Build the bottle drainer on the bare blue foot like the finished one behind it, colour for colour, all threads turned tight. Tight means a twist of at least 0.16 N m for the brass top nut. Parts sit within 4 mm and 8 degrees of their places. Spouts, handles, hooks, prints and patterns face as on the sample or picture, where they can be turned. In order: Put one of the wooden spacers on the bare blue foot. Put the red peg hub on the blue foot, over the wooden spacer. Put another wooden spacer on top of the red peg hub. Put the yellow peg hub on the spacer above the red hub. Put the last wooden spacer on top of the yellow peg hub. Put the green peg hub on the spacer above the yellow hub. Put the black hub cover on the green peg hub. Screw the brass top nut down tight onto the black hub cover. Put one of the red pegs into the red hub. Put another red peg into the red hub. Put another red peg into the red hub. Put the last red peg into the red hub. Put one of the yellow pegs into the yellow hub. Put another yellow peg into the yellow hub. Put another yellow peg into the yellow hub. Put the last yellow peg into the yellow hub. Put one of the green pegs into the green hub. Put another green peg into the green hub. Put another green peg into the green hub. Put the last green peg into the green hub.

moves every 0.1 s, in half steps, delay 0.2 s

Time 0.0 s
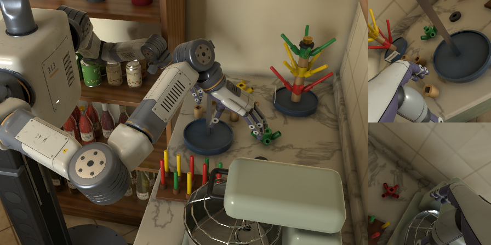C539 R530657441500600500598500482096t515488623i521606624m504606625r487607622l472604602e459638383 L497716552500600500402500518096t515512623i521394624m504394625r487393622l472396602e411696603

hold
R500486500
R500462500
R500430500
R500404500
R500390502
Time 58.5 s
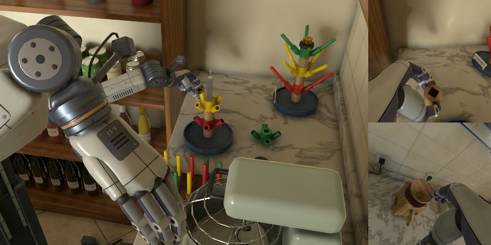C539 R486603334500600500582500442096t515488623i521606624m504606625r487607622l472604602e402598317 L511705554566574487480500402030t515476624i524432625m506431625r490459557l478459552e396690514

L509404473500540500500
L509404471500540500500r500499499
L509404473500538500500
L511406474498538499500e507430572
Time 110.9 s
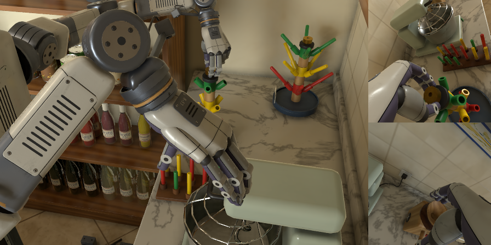C539 R505603349500600500593500464096t515488623i521606624m504606625r487607622l472604602e428598311 L519668524500600500480500598026t515474624i524433625m506434624r490457556l478458551e439623548

L498500499500550500500
L500500500500562500500
L498500499500578500500
L500500497500594500500
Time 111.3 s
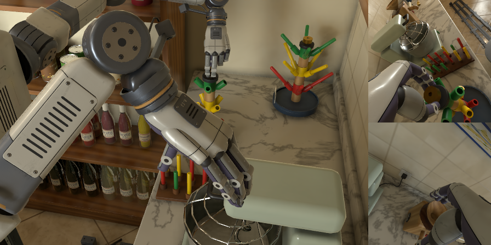C539 R505603348500600500593500464096t515488623i521606624m504606625r487607622l472604602e428598311 L519668524500600500513500599026t515473624i524433625m507433625r490457556l478458551e450602541

L500500497500602500500
L498500499500606500500
L498500499500608500500
L498500499500582500500e531484461
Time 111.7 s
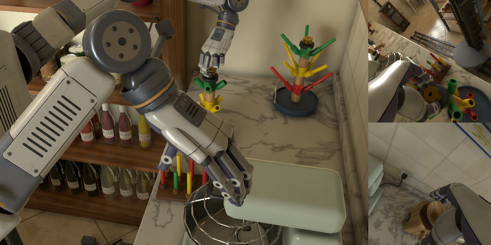C539 R506603349500600500593500464096t515488623i521606624m504606625r487607622l472604602e428598311 L519668524500600500571500571026t515473624i524433625m507433625r490457556l478458551e464598528

L498500499502542501500
hold
L499500502500500500500
hold
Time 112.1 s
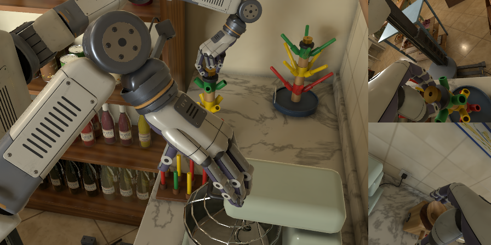C539 R505603349500600500593500464096t515488623i521606624m504606625r487607622l472604602e428598311 L519668524500600500595500531025t516473624i524433625m507434625r490457556l478458551e469596523

Lt500486497
L499500502500496500500t500493498i500504499m500503499
L499500502500490500500t500501500i500499500m500499500
L499500502500462500500t500502500i500497500m500498500
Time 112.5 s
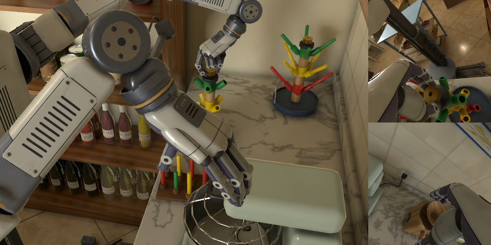C539 R505603349500600500593500464096t515488623i521606624m504606625r487607622l472604602e428598311 L519668524500600500595500531026t516474624i524433625m507433625r490457556l478458551e469596523

L499500502500422500500t500502500i500497500m500497500
L499500502500394500500
L499500502498384499500i500499500
L497498500498394499500e418516574
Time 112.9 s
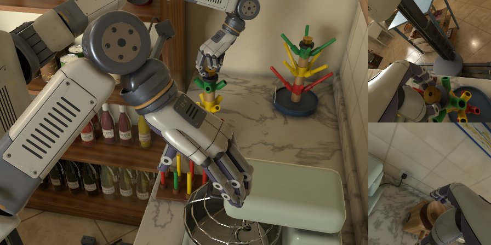C539 R506603348500600500593500464096t515488623i521606624m504606625r487607622l472604602e428598311 L519668524500600501577500563031t515477624i524430625m507431625r490457556l478458551e464598529

L497498500498412499500
L498498499500426500500t500501500r500501502l500501501e423550560
L501500498500436500500
L501502498500446500500l500500501
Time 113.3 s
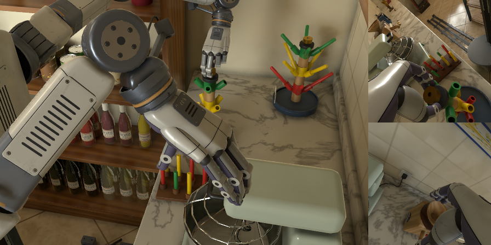C539 R505603349500600500593500464096t515488623i521606624m504606625r487607622l472604602e428598311 L519668524500600500519500598032t515477624i524429625m507430625r490457556l478458551e447604543

L502502497500448500500m500499500r500500502l500500501e447656521
L504502495498438499500l500500501
L502500501500426500500r500500502l500500501
L498500503502412501500r500500502l501500502
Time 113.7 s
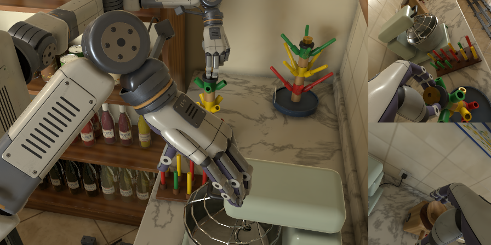C539 R505603349500600500593500464096t515488623i521606624m504606625r487607622l472604602e428598311 L519668524500600500479500598033t515478624i524429625m507429625r490458558l478459552e436631548

L499498502502404501500
L500498500500398500500r500501501
L500498500500398500500i500499500r500500502l500500502
L500500500500402500500r500500502
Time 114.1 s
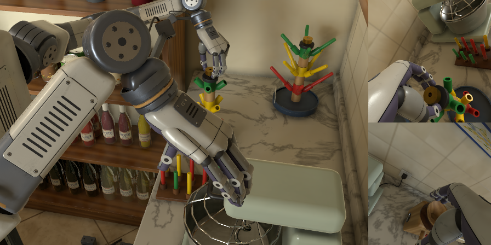C539 R505603349500600500593500464096t515488623i521606624m504606625r487607622l472604602e428598311 L519668524500600500425499567034t515478624i524429625m507429625r490458561l478459554e426647547

L500502500500406500500r500500502
L503500500500406500500r500500502l500500502
L501500498500406500500r500500502
L501500498500404500500r500500502
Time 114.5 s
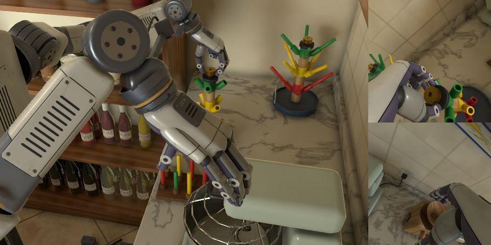C539 R505603349500600500593500464096t515488623i521606624m504606625r487607622l472604602e428598311 L519668524500600500400500504034t515478624i524428625m507429625r490459563l478459556e422650547

L500500500500402500500
L503500500500406500500r500501501l500501501e557428507
L503500500500408500500r500501501
L502500501500426500500l501501501
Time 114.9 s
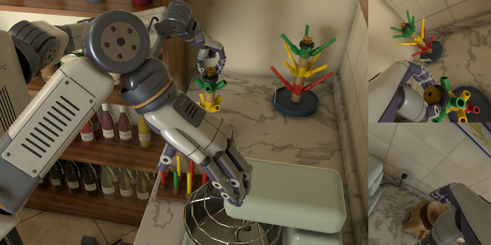C539 R505603349500600500593500464096t515488623i521606624m504606625r487607622l472604602e428598311 L519668524500600500419500441034t515478624i524428625m507429625r490459565l478459558e430641548

L500498500500446500500
L500500500500458500500e536356495
L498498503500456500500l500501501e538330479
L498500503499440502500e555332449
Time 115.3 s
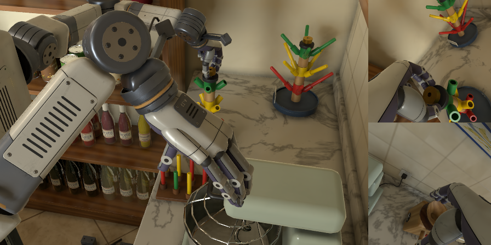C539 R505603349500600500593500464096t515488623i521606624m504606625r487607622l472604602e428598311 L519668524500600500456500410034t515478624i524428625m507429625r490460566l479460559e440617548

L500498500499422502500e572374429
L505498496500406500500
L505500496498394499500
L503500500500412500500
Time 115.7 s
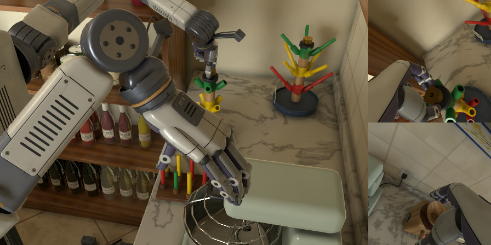C539 R505603349500600500593500464096t515488623i521606624m504606625r487607622l472604602e428598311 L519668524500600500500500400035t515478624i524428625m507429625r490460566l478461560e453591536

L500500500499456502500
L497500500500488500500
hold
hold
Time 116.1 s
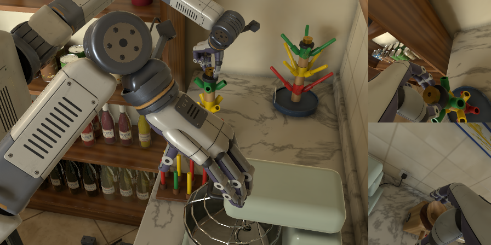C539 R506603349500600500593500464096t515488623i521606624m504606625r487607622l472604602e428598311 L520668524500600500547500412034t515478624i524428625m507429625r490460566l478461560e460590529

hold
Lt500496500i500505500m500504500
L502500501499502502500
L499498502499508502500t500496500i500505500m500504500
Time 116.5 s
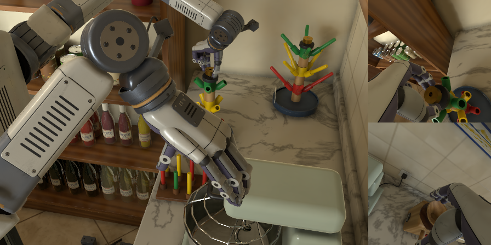C539 R505603349500600500593500464096t515488623i521606624m504606625r487607622l472604602e428598311 L519668524500600500547500412034t515478624i524428625m507429625r490460566l478461560e460590529

L499498502498520499500t500496499i499501499m500501499
L499500502498556499500t501484496i499506498m499506498r500500498l501499498
L500500500500588500500t502474492i498511497m499510496r500500497
L498500499501590498500t502478493i499509498m500509497l501499497
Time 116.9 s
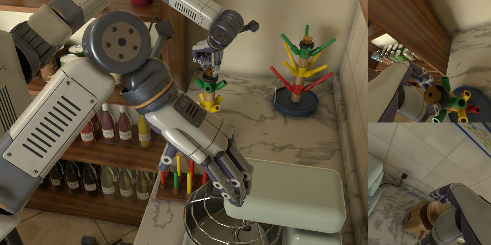C539 R505603349500600500593500464096t515488623i521606624m504606625r487607622l472604602e428598311 L519668524500600499538499407028t515475624i524432625m507432625r490460566l478461560e457590532

L499500502501576498500t501483495m500507498r500500497
L499500504500566500500t500485496i499508498m500506498r500500497l501500498
L502500501500558500500l500500498e445558544
L501500498500552500500t499483495r500500497l500500498e455518527
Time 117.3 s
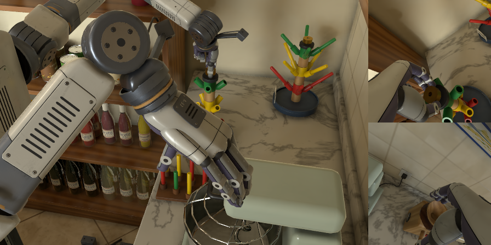C539 R505603349500600500593500464096t515488623i521606624m504606625r487607622l472604602e428598311 L519668524500600500480500402026t516474624i524433625m506433624r490460562l479460556e445599544

L501500498500554500500t499484496l500500498
L500500500500566500500t499488497i500505499m500504499r500499497l500499498
L500500500500580500500l500499498
L499500502500586500500r500499498l500499498
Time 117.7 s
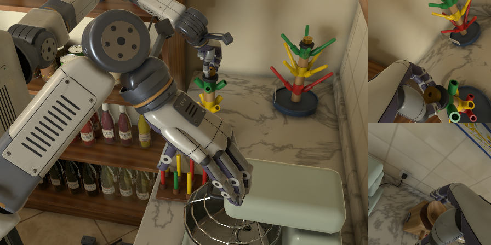C539 R505603349500600500593500464096t515488623i521606624m504606625r487607622l472604602e428598311 L519668524499600500443500418026t515474624i523433625m506433624r490460559l479460554e436595547

L500500500498588499500t500489498r500499498e453434490
L500500500498582499500t500488497i499506499l500499499
L500500500498570499500t501486496m500506498r500499499
L502500501500556500500t501485496i499507498r499498499
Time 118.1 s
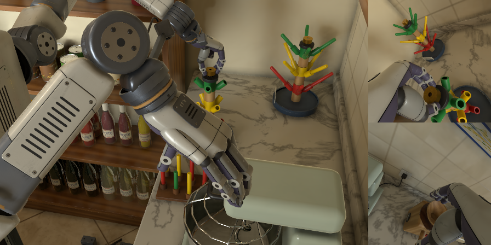C539 R505603349500600500593500464096t515488623i521606624m504606625r487607622l472604602e428598311 L519668524499600500406499465026t515474624i524433625m506433625r490459557l478459552e427582545

L502500501500548500500t500488497
L502500501500542500500t499491498i499505499m500504499
L502500501500542500500
L502500501500542500500t499490498
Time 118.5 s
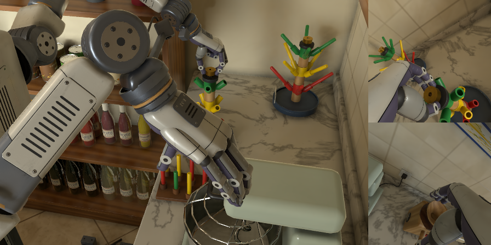C539 R505603349500600500593500464096t515488623i521606624m504606625r487607622l472604602e428598311 L519668524499600500400499503026t515474624i524433625m506433625r490457556l478458551e424582546

L502500501500544500500t500488497i499506499
L500500500500548500500t500487496m500505498
L501500498500554500500i499507498
L501500498501562498500t499486497i499508498m500506499
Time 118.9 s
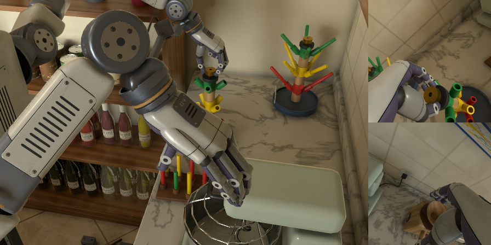C539 R505603349500600500593500464096t515488623i521606624m504606625r487607622l472604602e428598311 L519668524499600500405500532026t515474624i524433626m506433625r489457556l478458551e422592550

L501500498501570498500t499490498i500506498m501504499
L501500498500578500500t499488498i499506499m501505499
L501500498502588501500t500487497
L501500498502598501500
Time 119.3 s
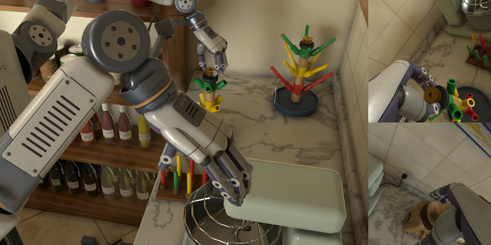C539 R505603349500600500593500464096t515488623i521606624m504606625r487607622l472604602e428598311 L519668524500600500429500570026t514474624i524433625m506433625r489457556l478458551e426604552

L500502500500590500500t500488497m500504498
L500502500500554500500t500490498i500504499m500503499
Lt500492498m500502499
hold
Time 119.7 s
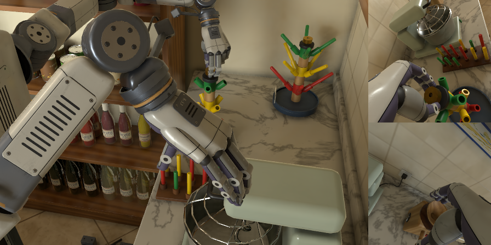C539 R505603349500600500593500464096t515488623i521606624m504606625r487607622l472604602e428598311 L519668524500600499483501599026t515474624i523433626m507434625r489457556l478458551e438616549

Lt499493498i499503499r500500501
L500500500502498501500t500495499i500502499m500501499
L500500500502492501500t500499500i500501500m500501500r500500499
L500500500500474500500t500502500i500498500m500498500r500500499
